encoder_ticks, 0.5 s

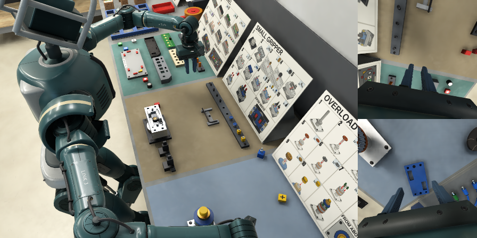R joints 102 88 -115 80 -88 78 -73, 368 -602 64, 0 -1 -100, 90 -43 0, 72. L joints 81 46 -81 93 -96 94 -43, 497 237 113, -1 1 -100, -100 -2 1, 21. Torso joints 412. Base. Camera 200 -889 938, 14 71 -69, 96 -26 -7
3213,3046,741,2954,1052,2934,1215,72,2973,2571,1131,3104,959,3120,1562,21,412,0,0,2048

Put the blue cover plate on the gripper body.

3213,3046,741,2954,1052,2934,1215,72,2985,2545,1135,2854,949,3103,1339,21,412,0,0,2048
